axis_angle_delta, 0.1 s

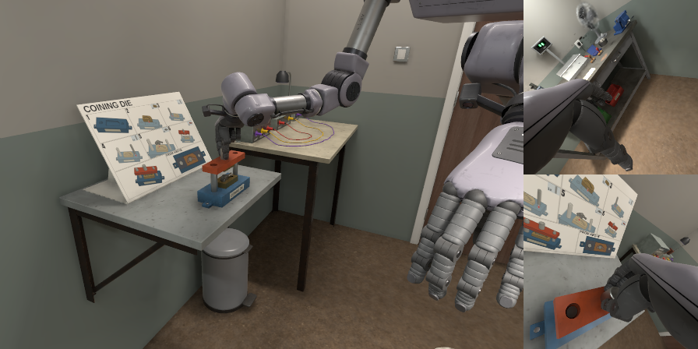R 432 -413 134, -2 -2 -100, -28 -96 3, 15, tips 15 33 124, 22 62 125, 5 63 125, -12 43 56, -28 40 50. L 549 275 232, 0 0 -100, -100 0 0, 96, tips 15 12 123, 26 -105 124, 5 -106 125, -16 -106 122, -40 -102 103. Base. Camera 871 368 417, -56 -75 -36, -81 58 4

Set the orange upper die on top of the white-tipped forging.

right position: 0.1 -0.1 -0.7; rotation: -0.74 0.66 0.06 0.1; gripper: 0.0; thumb: 1.0 5.0 -3.3; index: -0.2 -2.9 -1.4; middle: 0.0 -2.9 -1.9; ring: 0.0 0.0 0.0; little: 0.0 0.0 0.0
left position: 0.1 -0.1 0.0
base: 0.0 0.0 0.0
